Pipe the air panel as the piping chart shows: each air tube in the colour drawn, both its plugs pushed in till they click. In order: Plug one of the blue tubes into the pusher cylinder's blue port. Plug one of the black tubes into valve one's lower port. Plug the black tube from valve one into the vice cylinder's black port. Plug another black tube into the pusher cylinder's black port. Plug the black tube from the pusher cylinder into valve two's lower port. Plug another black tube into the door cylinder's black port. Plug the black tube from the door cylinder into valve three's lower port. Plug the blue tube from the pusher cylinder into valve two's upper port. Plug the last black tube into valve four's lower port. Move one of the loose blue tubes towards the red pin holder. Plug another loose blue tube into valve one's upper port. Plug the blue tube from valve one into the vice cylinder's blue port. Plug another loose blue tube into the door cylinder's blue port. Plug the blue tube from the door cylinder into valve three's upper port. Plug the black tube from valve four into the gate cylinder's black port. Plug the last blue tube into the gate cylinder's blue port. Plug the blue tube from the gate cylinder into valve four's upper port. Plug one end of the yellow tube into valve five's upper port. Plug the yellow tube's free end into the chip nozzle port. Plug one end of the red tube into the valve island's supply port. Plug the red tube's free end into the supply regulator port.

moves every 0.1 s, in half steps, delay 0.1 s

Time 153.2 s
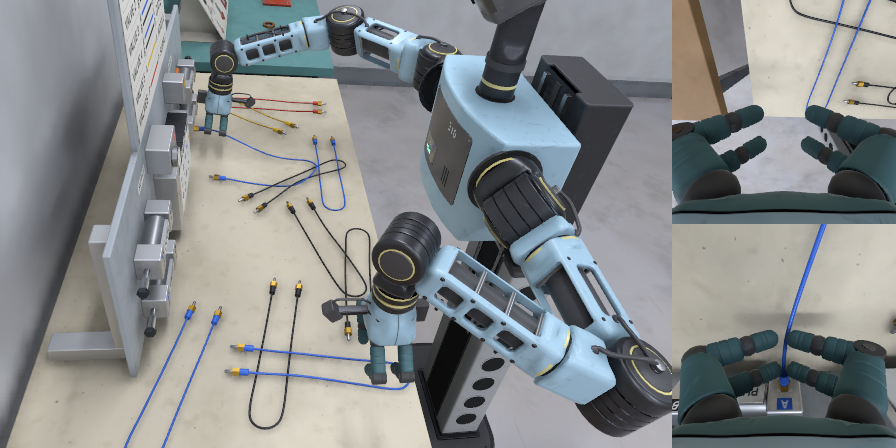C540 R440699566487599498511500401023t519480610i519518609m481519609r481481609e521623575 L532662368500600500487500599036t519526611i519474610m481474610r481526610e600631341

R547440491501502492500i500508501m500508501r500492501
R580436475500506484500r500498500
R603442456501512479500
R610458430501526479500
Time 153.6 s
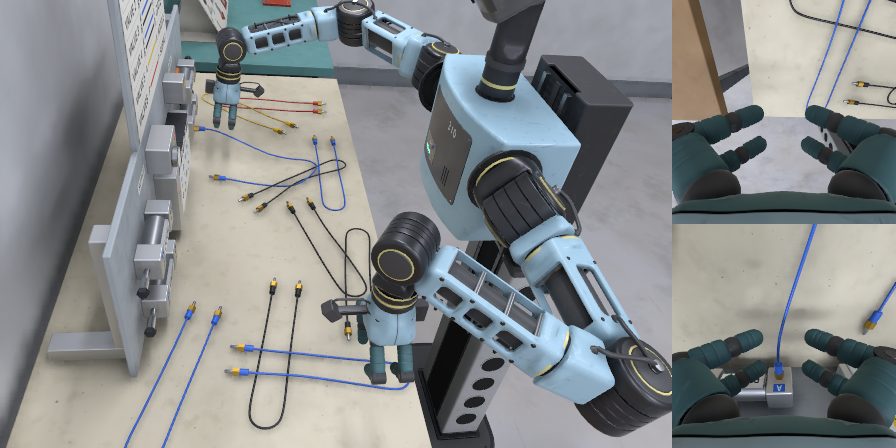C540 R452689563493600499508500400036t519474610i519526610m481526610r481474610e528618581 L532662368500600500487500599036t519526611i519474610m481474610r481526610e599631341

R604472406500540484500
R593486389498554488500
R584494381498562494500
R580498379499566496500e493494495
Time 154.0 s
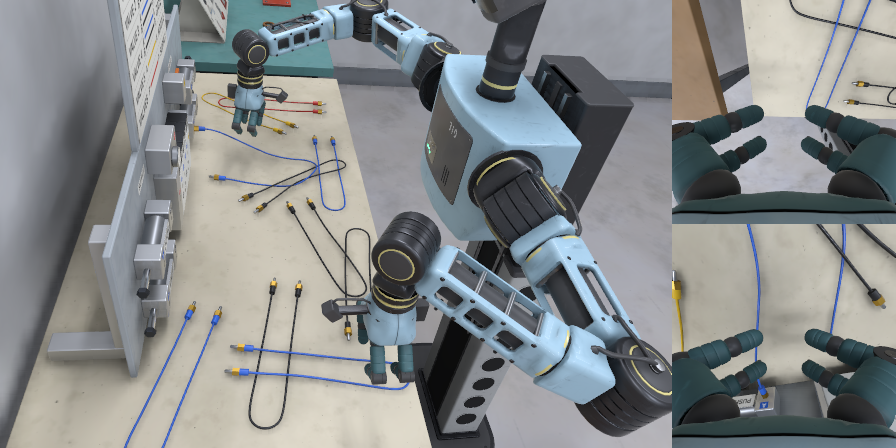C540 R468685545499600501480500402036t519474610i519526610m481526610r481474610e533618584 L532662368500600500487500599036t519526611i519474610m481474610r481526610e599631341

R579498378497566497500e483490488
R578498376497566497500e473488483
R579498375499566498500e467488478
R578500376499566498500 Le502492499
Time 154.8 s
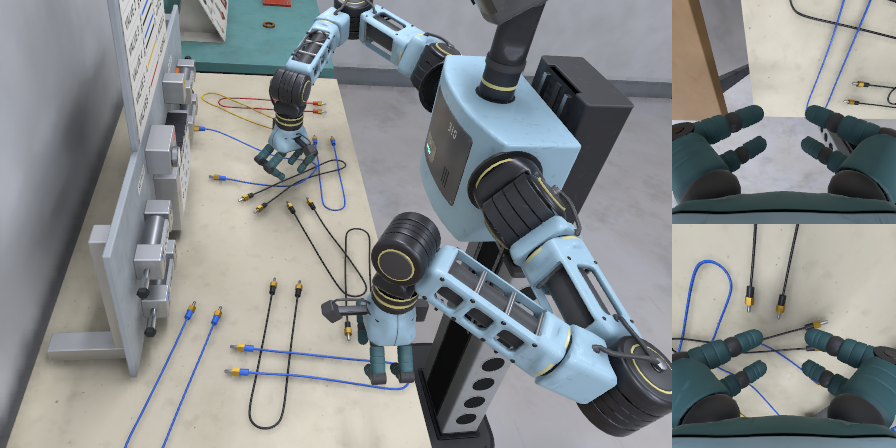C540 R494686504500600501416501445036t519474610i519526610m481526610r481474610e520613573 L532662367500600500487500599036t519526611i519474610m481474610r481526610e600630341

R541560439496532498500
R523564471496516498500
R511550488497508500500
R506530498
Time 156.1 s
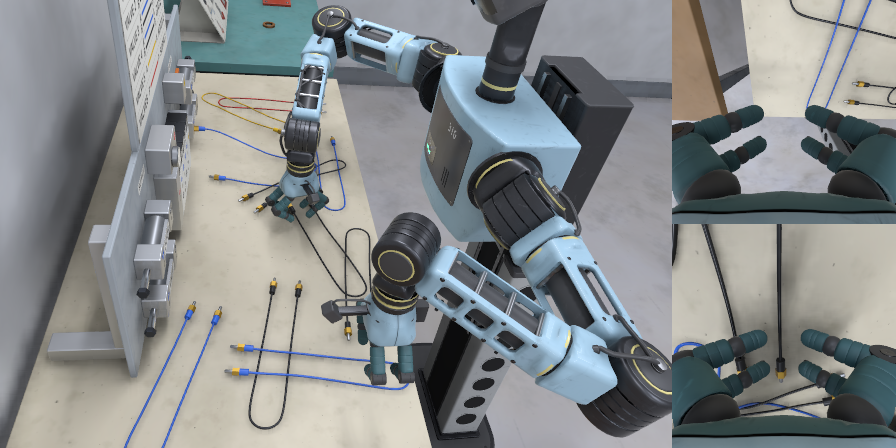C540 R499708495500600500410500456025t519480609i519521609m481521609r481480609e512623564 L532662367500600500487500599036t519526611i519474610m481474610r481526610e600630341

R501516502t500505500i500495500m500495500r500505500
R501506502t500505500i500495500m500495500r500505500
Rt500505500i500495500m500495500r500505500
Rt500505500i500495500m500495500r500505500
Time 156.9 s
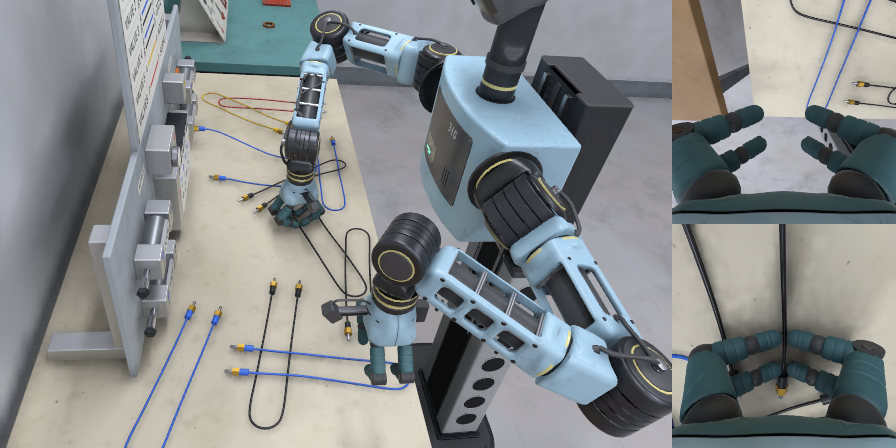C540 R499711495500600499410500456000t519492609i519509609m481509609r481491609e512624564 L532662367500600500487500599036t519526611i519474610m481474610r481526610e600630341

Rt500505500i500495500m500495500r500505500
R501500502t500505500i500495500m500495500r500505500
R501492502t500502499i500498499m500498499r500502499
R501480502t500508493i500489491m500489491r500511491
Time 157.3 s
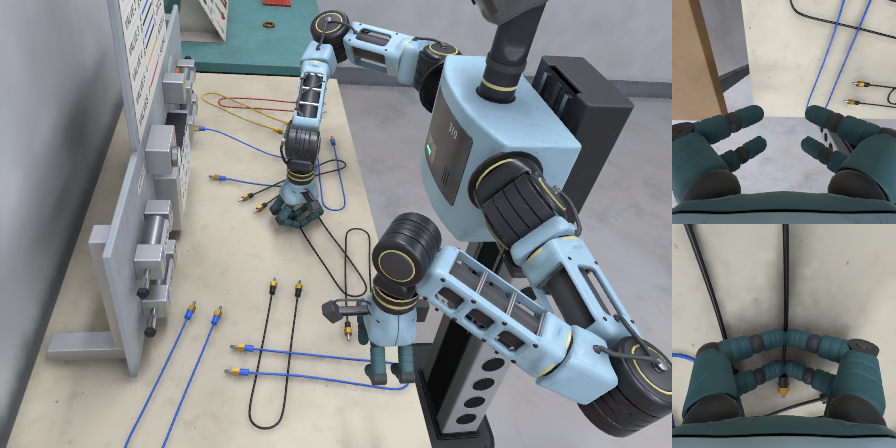C540 R499711495500600499410500456000t519495611i519508611m481507611r481493611e512624564 L532662367500600500487500599036t519526611i519474610m481474610r481526610e600630341

R501454502t500513487i500480481m500481482r500519482
R498428501500496500500t500516483i500477474m500477475r500522475e508464509 Le500498500
R486408498503480500500i500477476r500521477
R470402498504458502500t500515485m500479477
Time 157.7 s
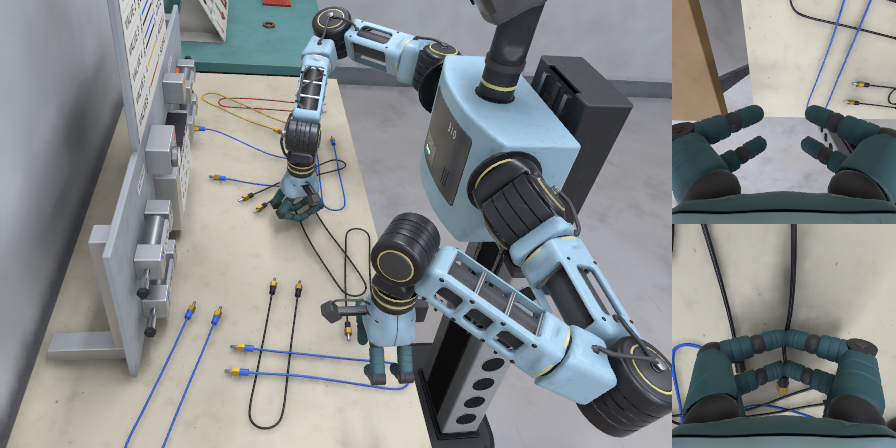C540 R499702495500600499411499455000t519496609i519506609m481505609r481495609e513619566 L532662367500600500487500599036t519526611i519474610m481474610r481526610e600630341

R451420496505434503500i500478477
R435442496507416505500
R428466494506406508500
R425480493508402509500e485486478
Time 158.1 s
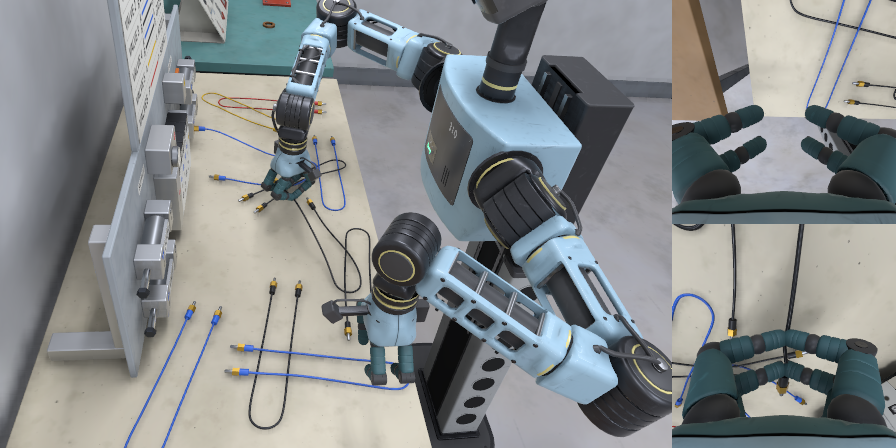C540 R490689494497600502435500424000t519496609i519506609m481505609r481495609e512614564 L532662367500600500487500599036t519526611i519474610m481474610r481526610e600630341

R423492493504402512500e486488476
R418502494503404510500
R415522494502416509500
R413542493501432507500
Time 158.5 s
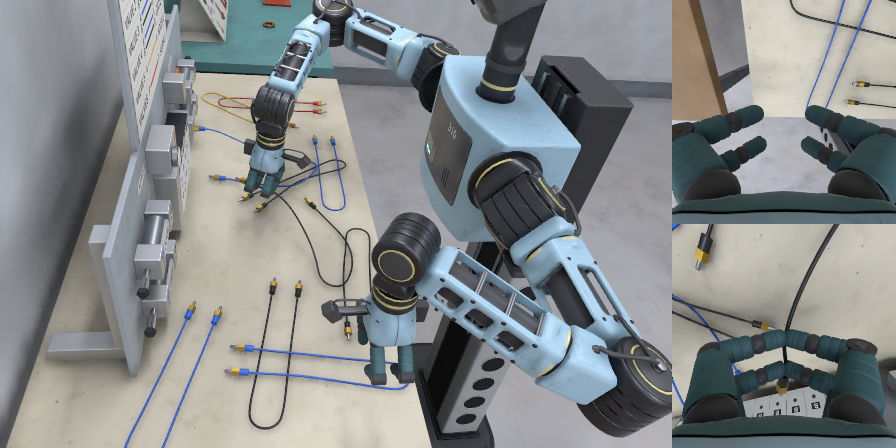C540 R476688493491600501488500401000t519496609i519506609m481505609r481495609e509614560 L532662367500600500487500599036t519526611i519474610m481474610r481526610e600631341

R415556494499458506500
R423556493
R439540495
R458524495
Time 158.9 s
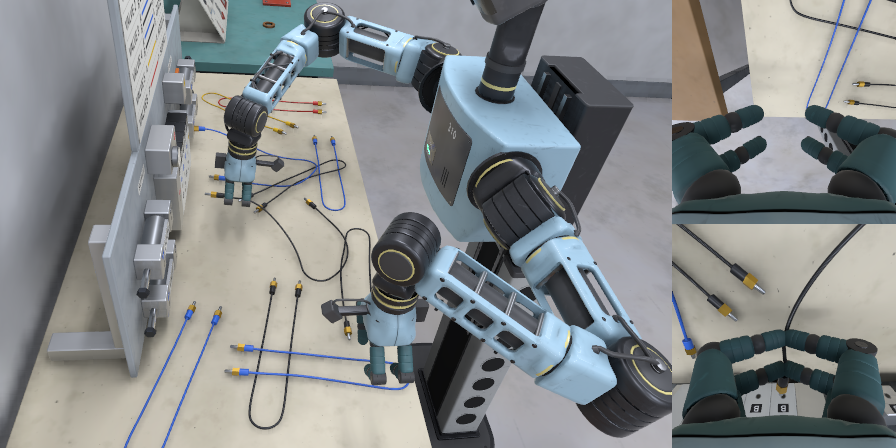C540 R461697491490599499512500401000t519496609i519506609m481505609r481495609e505619553 L532662367500600500487500599036t519526611i519474610m481474610r481526610e600631341

R478508498
hold
hold
R501500502500500503500
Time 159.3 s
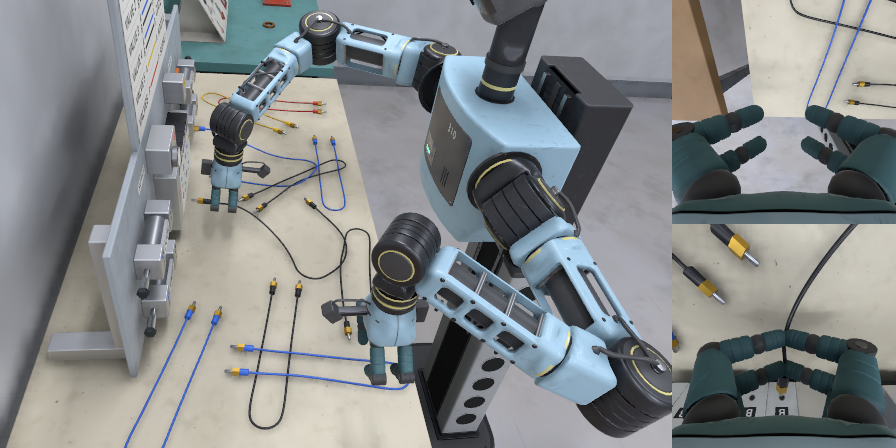C540 R457699491489599498512500401000t519496609i519506609m481505609r481495609e505620551 L532662367500600500487500599036t519526611i519474610m481474610r481526610e600631341

hold
hold
R495500504501496494500
R491500505501492489500
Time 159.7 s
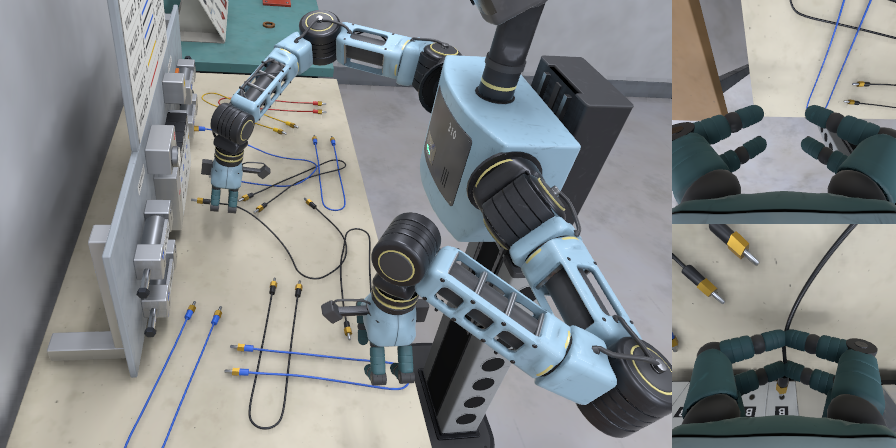C540 R457699491488599498512500401000t519496609i519506609m481505609r481495609e505620551 L532662367500600500487500599036t519526611i519474610m481474610r481526610e600631341

R487500503501492489500
R486500501
R484500500
R484500500
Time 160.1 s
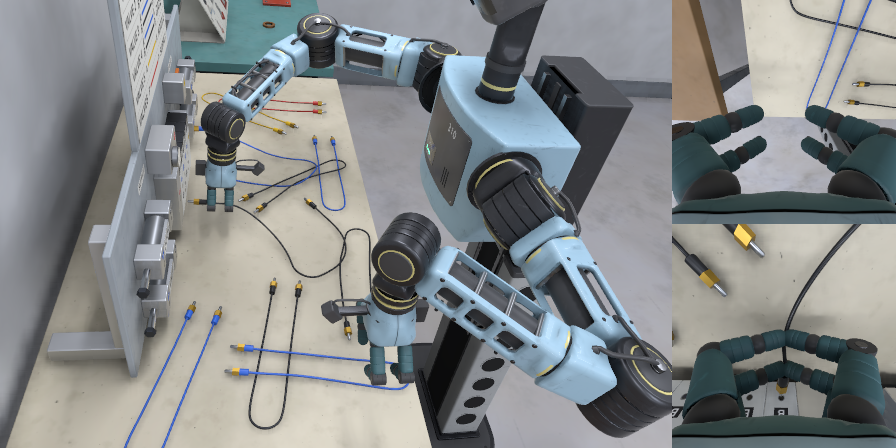C540 R454700491494600499516500401000t519496609i519506609m481505609r481495609e503621548 L532662367500600500487500599036t519526611i519474610m481474610r481526610e600631341

R484498503e493496485
R484498505
R488498504
hold
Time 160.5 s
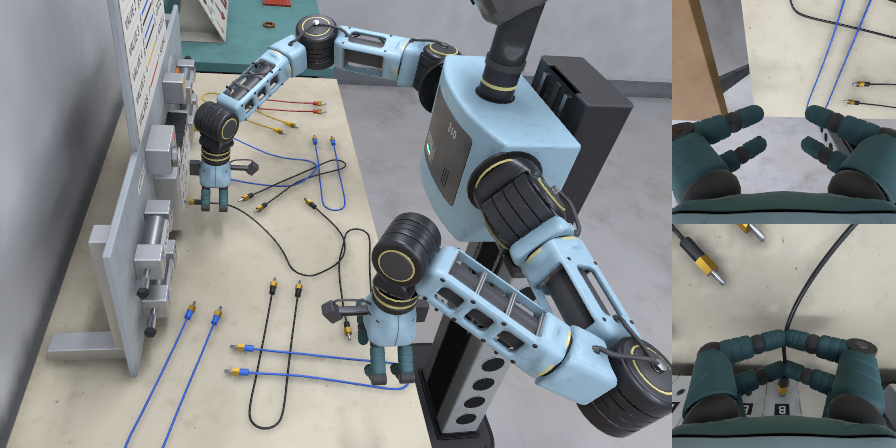C540 R451699491494600499516500401000t519496609i519506609m481505609r481495609e503621547 L532662367500600500487500599036t519526611i519474610m481474610r481526610e600630341

hold
hold
R490500500
R484498500
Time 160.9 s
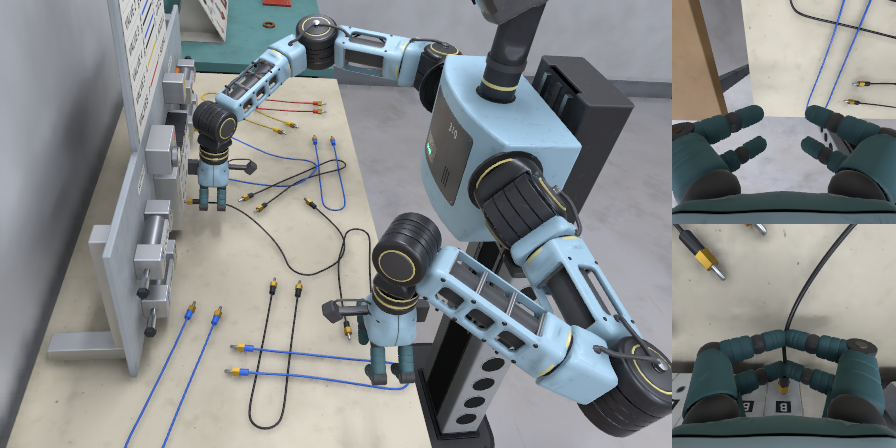C540 R451700491494600499516500401000t519496609i519506609m481505609r481495609e503621546 L532662367500600500487500599036t519526611i519474610m481474610r481526610e600630341

R480498501
R477498500
R476500499
R476500499
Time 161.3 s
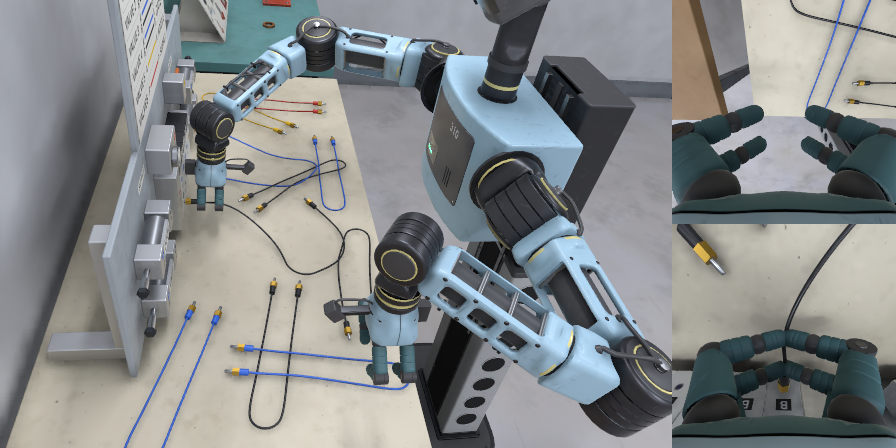C540 R449699491493600499516500401000t519496609i519506609m481505609r481495609e502622544 L533661367500600500487500599036t519526611i519474610m481474610r481526610e599630341

hold
hold
R491500502
R501500502
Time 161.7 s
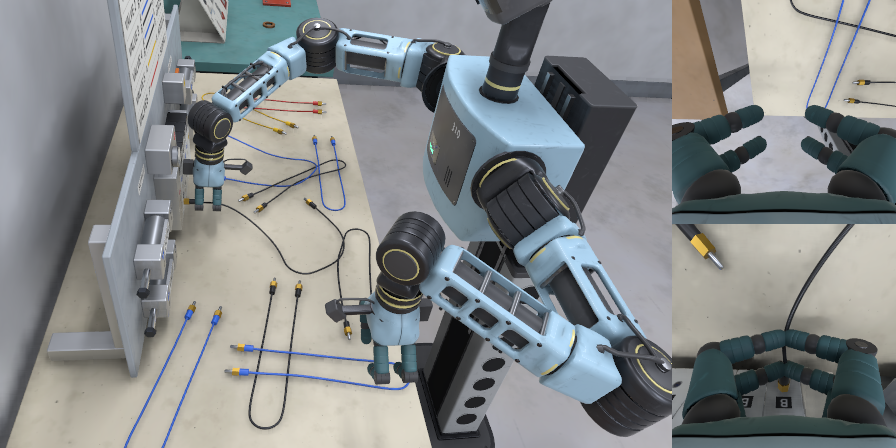C540 R448699491493600499516500401000t519496609i519506609m481505609r481495609e502622544 L533661367500600500487500599036t519526611i519474610m481474610r481526610e599630341

R510500502
R515498503
R515498503
hold
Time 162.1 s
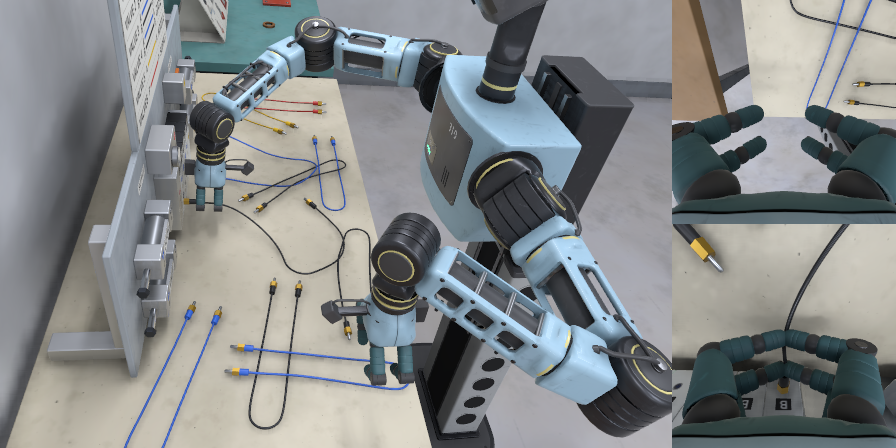C540 R449700491493600499516500401000t519496609i519506609m481505609r481495609e503622546 L532662367500600500487500599036t519526611i519474610m481474610r481526610e599630341

Rt500513488i500480481m500482481r500518482
Rt500514486i500479478m500480478r500520479
Rt500515485i500478477m500479477r500520478
Ri500479477m500480477 L503498503
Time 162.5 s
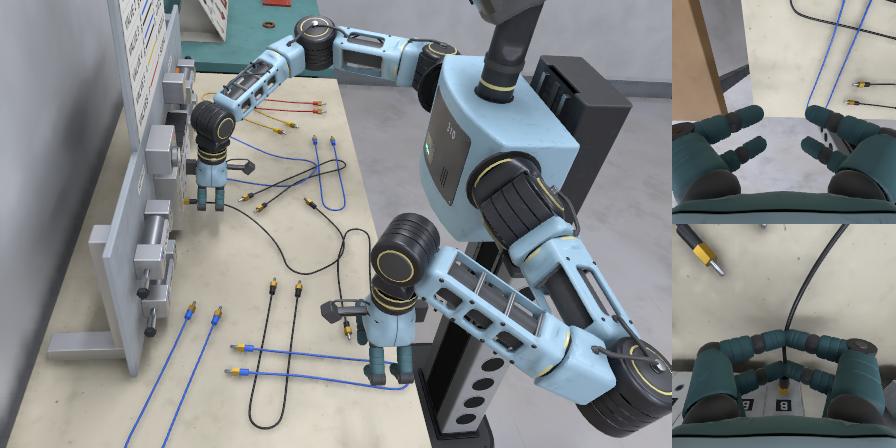C540 R450700491494600499516500401000t519496609i519506609m481505609r481495609e503621546 L532662367500600500487500599036t519526611i519474610m481474610r481526610e600631341

R504500502t500507492i500486486m500487486r500513487 L500498510
R501498502t500491499i500504497m500505497r500495498 L497498518
R504488502t500482501i500518501m500519501r500481501 L488496536
R511476504t500483502i500521502m500521502r500478502 L482496551
R527456512502500499500t500485502m500518502 L475496561
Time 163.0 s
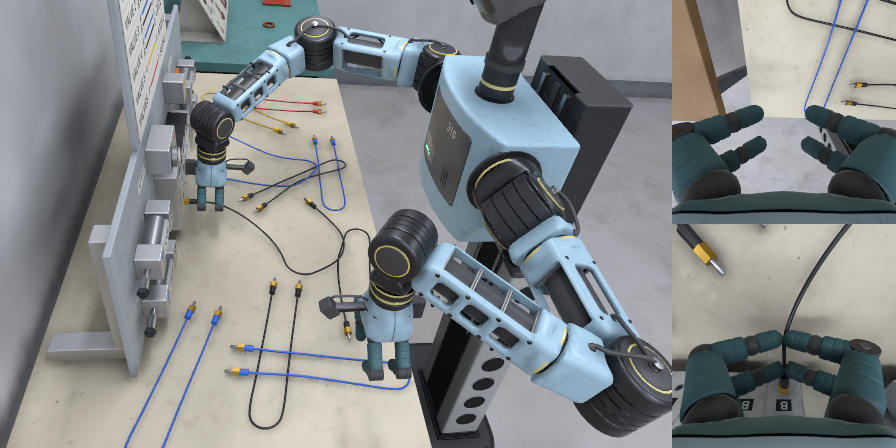C540 R450699491494600499516500401015t519484609i519515609m481515609r481485609e503621547 L530661371500600500487500599036t519526611i519474610m481474610r481526610e596627340

R545442521502500496500t500493501i500508501m500508501r500492501 L474498564
R574438541502506493500t500497500i500502500m500502500r500498500e530462563 L479498553
R599444559501516489500e543462579 L487498538
R616460574501536489500 L496498521
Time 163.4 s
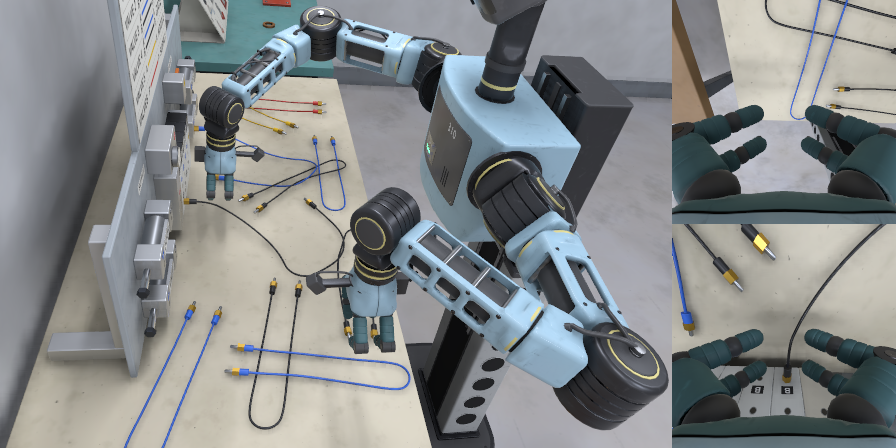C540 R458689495495600500514500401036t519474610i519526610m481526610r481474610e508615557 L526661380500600499487501599036t519526611i519474610m481474610r481526610e587620339

R619476579500554490500
R616488581501568494500
R611496580501576494500
R608498580500580497500
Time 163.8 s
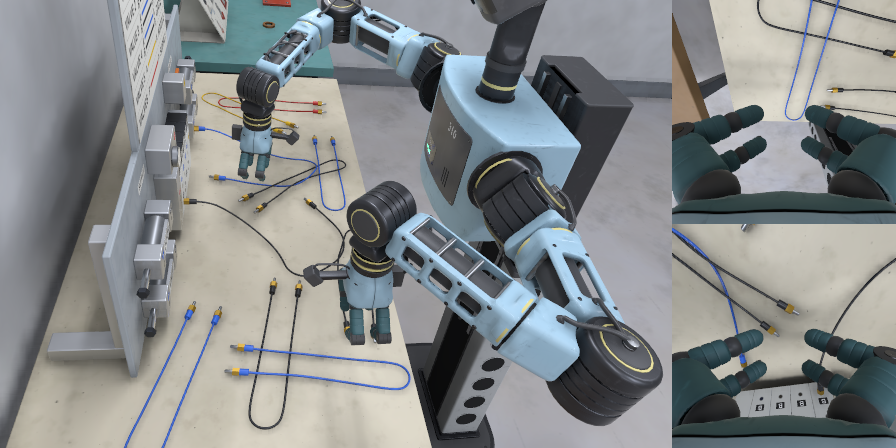C540 R478685509499600500483500401035t519474610i519526610m481526610r481474610e521614574 L525661382500600500487500599036t519526611i519474610m481474610r481526610e587620339

R605500577500582497500
R596500572500574497500
R583500562500564497500
R562500545500548497500
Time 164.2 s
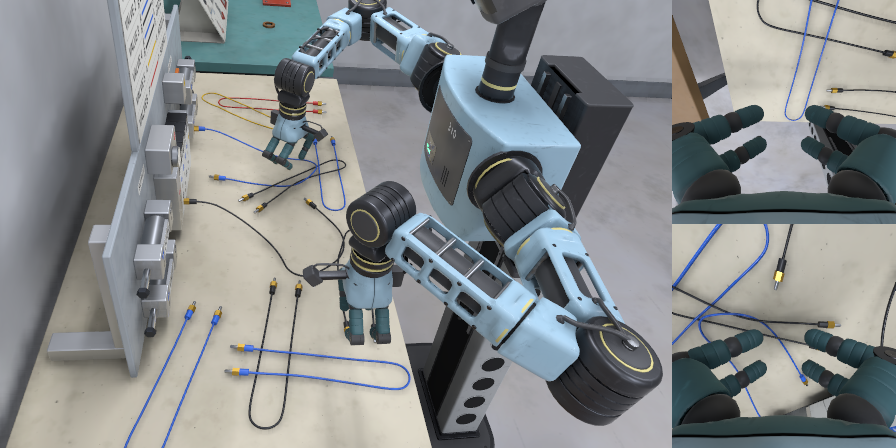C540 R495685522499600500441499419035t519474610i519526610m481526610r481474610e538618586 L525661382500600500487500599036t519526611i519474610m481474610r481526610e587620339

R542500530500532497500
R523500515
R511500507502508499500
hold
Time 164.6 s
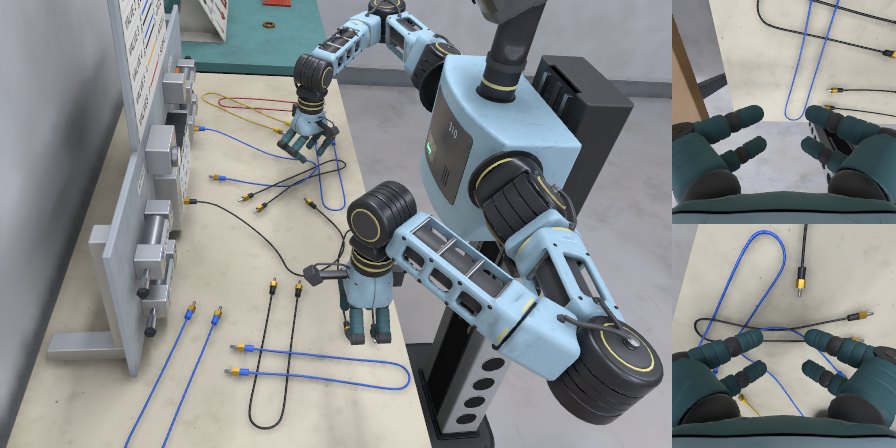C540 R502685527500600500427500432035t519474610i519526610m481526610r481474610e545620589 L525661382500600500487500599036t519526611i519474610m481474610r481526610e586620339

hold
hold
B500501500
B497509500
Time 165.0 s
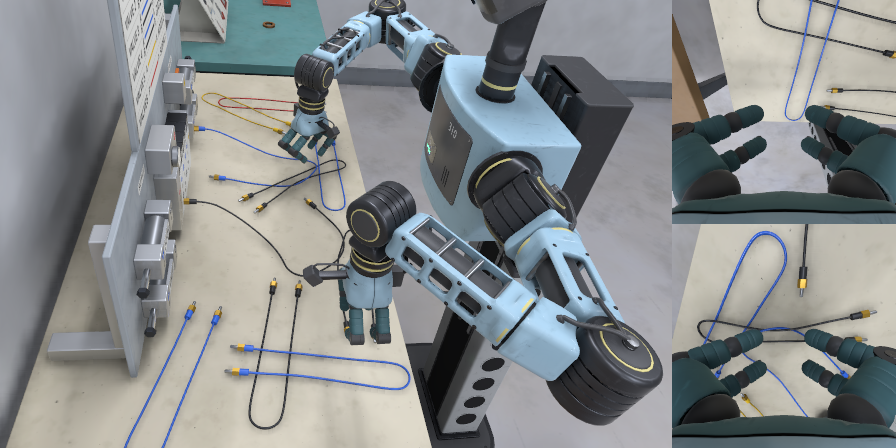C540 R502685527500600500426500432035t519474610i519526610m481526610r481474610e545620589 L525661382500600500487500599036t519526611i519474610m481474610r481526610e587620339

B492523500
B486537500
L508502488 B483546501
B483547501
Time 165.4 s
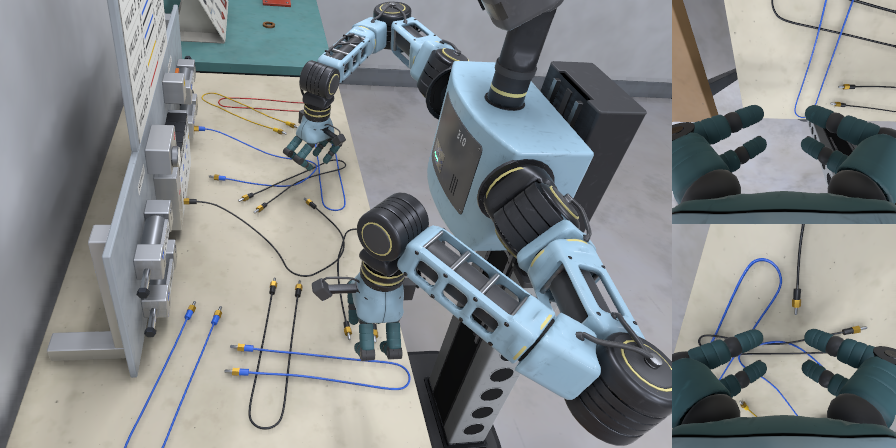C540 R509685514500600500426500432035t519474610i519526610m481526610r481474610e551620577 L532661370500600500486500599036t519526611i519474610m481474610r481526610e594620326

B486539500
B491525500
hold
hold
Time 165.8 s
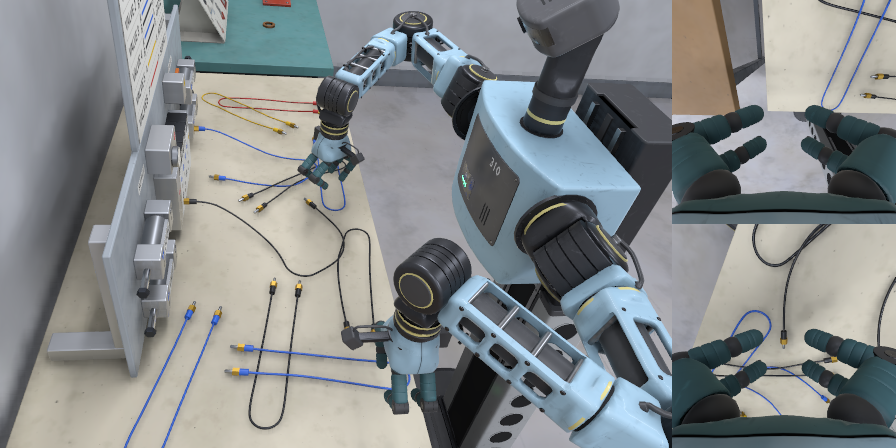C540 R515685502500600501426500432035t519474610i519526610m481526610r481474610e557620566 L538661358500600500486500599036t519526611i519474610m481474610r481526610e598619315

hold
hold
hold
hold
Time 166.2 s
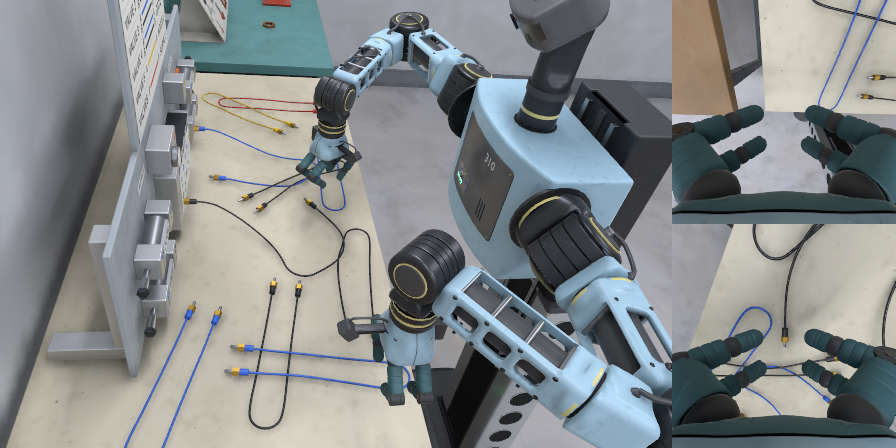C540 R514685504500600500426500432035t519474610i519526610m481526610r481474610e557620566 L537661359500600500486500599036t519526611i519474610m481474610r481526610e599620316

hold
hold
R501512502
R503524500
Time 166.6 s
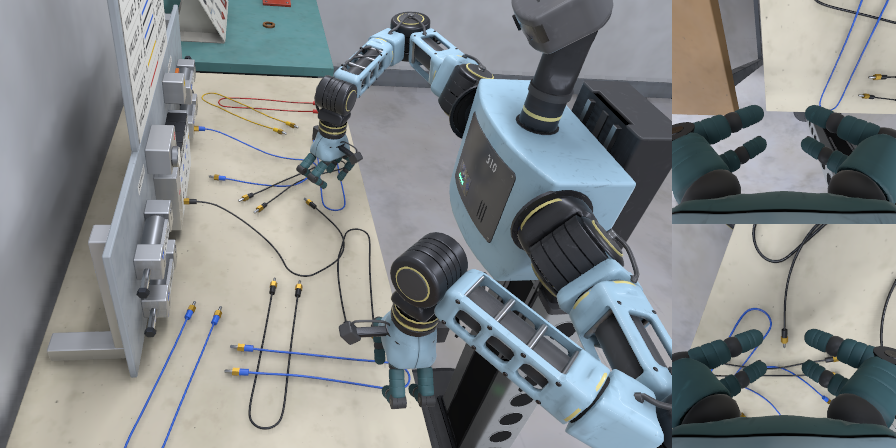C540 R514685504500600500426500432035t519474610i519526610m481526610r481474610e557620566 L537661359500600500486500599036t519526611i519474610m481474610r481526610e599620315

R503546500
R503562503
R503560503
R503546503
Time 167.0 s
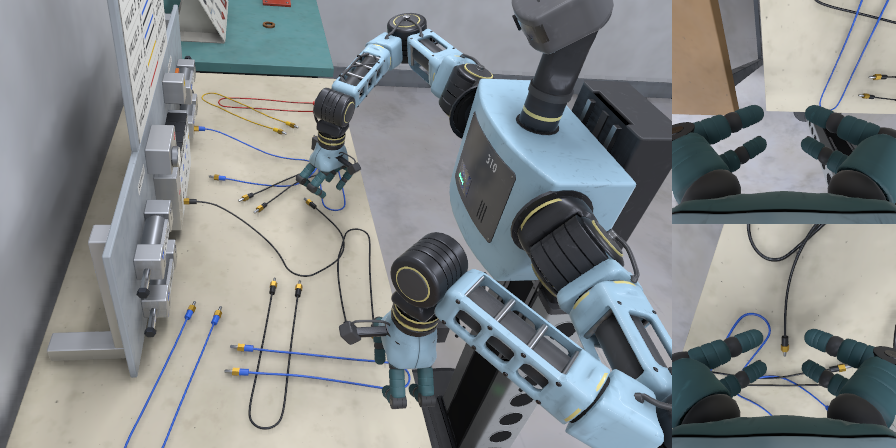C540 R514695504500600501426501432035t519474610i519526610m481526610r481474610e555621565 L537661359500600500486500599036t519526611i519474610m481474610r481526610e599620315

R503526500
hold
hold
hold
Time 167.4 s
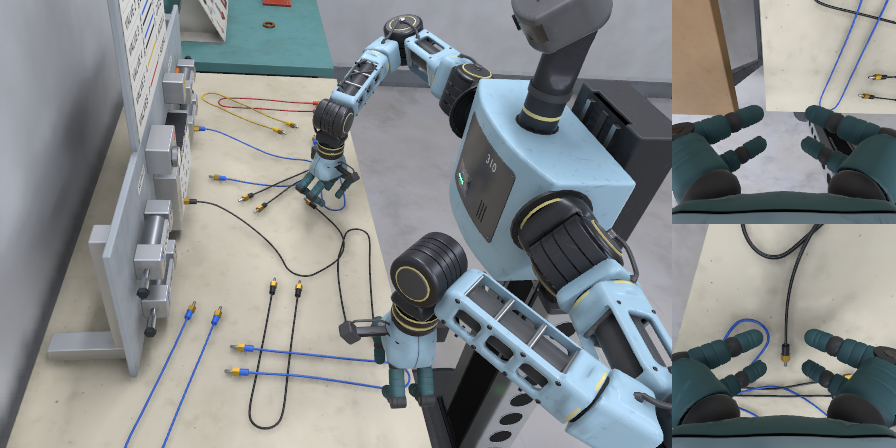C540 R514698504500600500426500432035t519474610i519526610m481526610r481474610e554622565 L537661359500600500486500599036t519526611i519474610m481474610r481526610e599620315

R502514499t500505499i500495499m500495499r500505499
R500530497497502500500t500511499i500489499m500489499r500511499
R500542497
R500544497i500494499m500494499r500506499
R502538499500502500500t500501499i500499499m500499499r500501499
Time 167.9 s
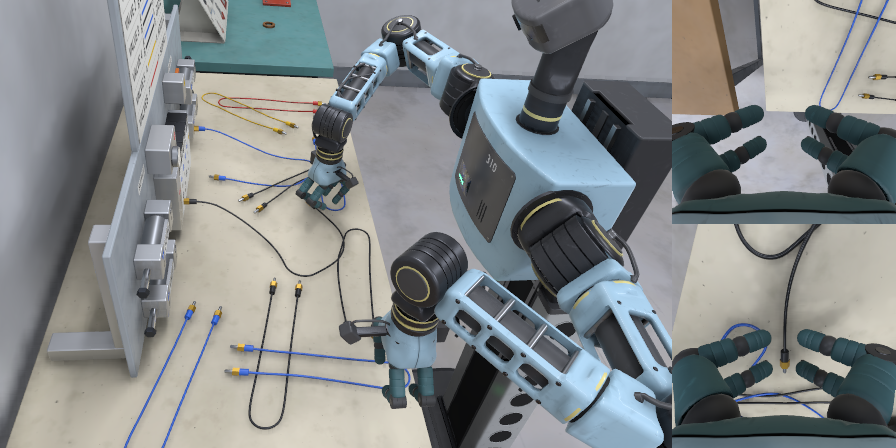C540 R514703503500600499426500433017t519484609i519517609m481517609r481483609e552623564 L537661359500600500486500599036t519526611i519474610m481474610r481526610e599620315

R502530499t500504497i500494496m500493496r500507496
R502524499t500502500i500497500m500497500r500503500
R503520500t500504498i500493496m500493496r500507496
R501518502t500499501i500501501m500501501r500499501
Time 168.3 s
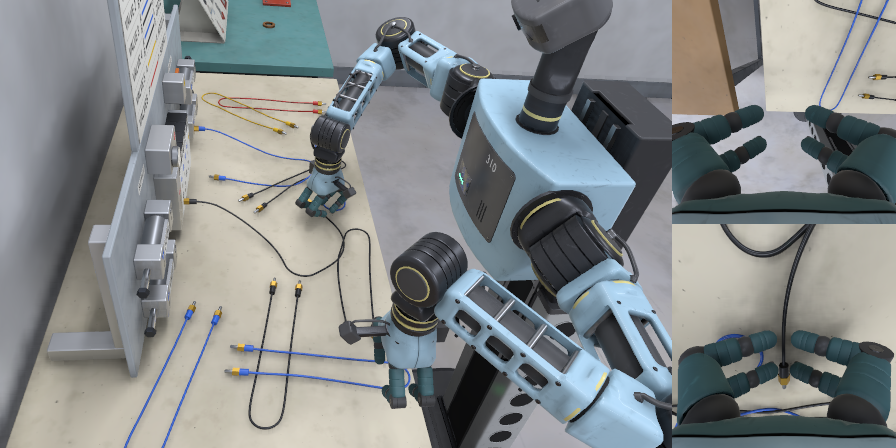C540 R514709503501600500425500434009t519487608i519513607m481513608r481488608e550624563 L537661359500600500486500599036t519526611i519474610m481474610r481526610e599620315

R501516502t500499501i500501502m500501502r500499502
R503512500
hold
Rm500501501r500499501
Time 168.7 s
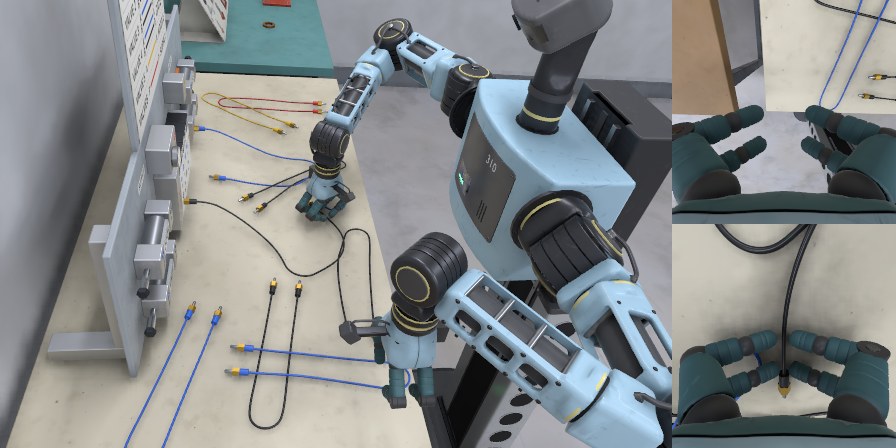C540 R514711503501600500425500433010t519487608i519513608m481512608r481487608e550624563 L537661359500600500486500599036t519526611i519474610m481474610r481526610e599620315

Rt500500501
Ri500501501
Rt500504501i500496501m500496501r500504501
Rt500505501
R501504502501500502500t500505500i500495500m500495500r500505500
R501506502t500505500i500495500m500495500r500505500
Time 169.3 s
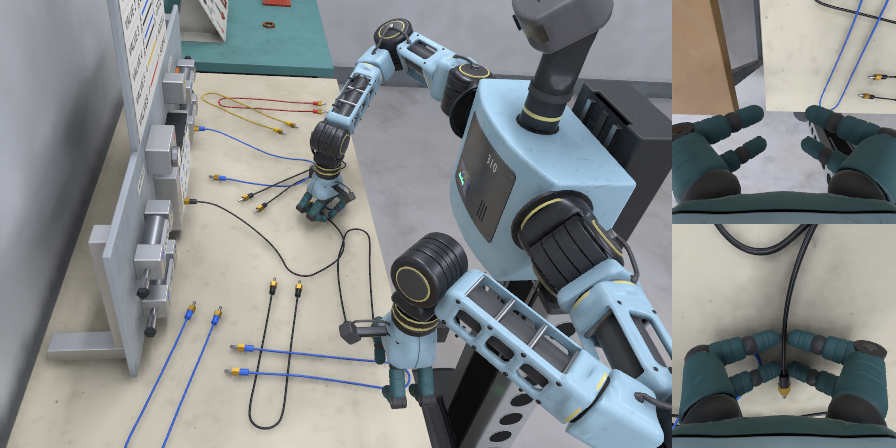C540 R514711503500600500425500433003t519491609i519510609m481509609r481491609e550625563 L538661359500600500486500599036t519526611i519474610m481474610r481526610e599620315

Rt500505500i500495500m500495500r500505500
Rt500505500i500495500
Rt500502498i500496497m500496497r500504497
Rt500508493i500487489m500487489r500513489
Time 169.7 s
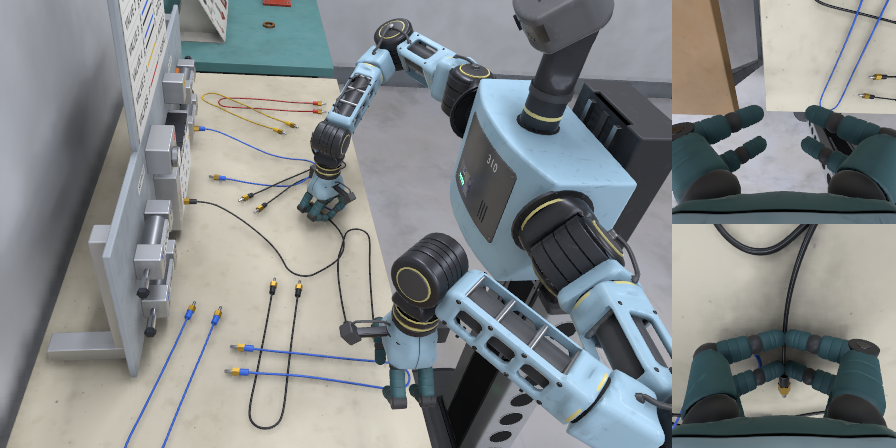C540 R514711503500600500425500433000t519494610i519508610m481507610r481493610e550624563 L538661359500600500486500599036t519526611i519474610m481474610r481526610e598620315

Rt500513487i500480480m500480480r500520480
Rt500515486i500479478m500479478r500521478
Rt500514488i500480480m500480480r500519480
hold
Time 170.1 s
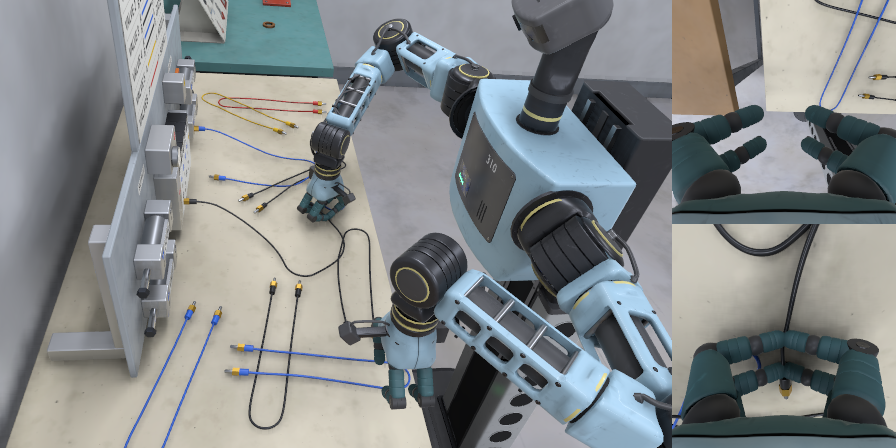C540 R514712503500600500425500433000t519495608i519506607m481505608r481495608e550625563 L537661359500600500486500599036t519526611i519474610m481474610r481526610e599620315

hold
hold
R503498503500502500500
R503490503
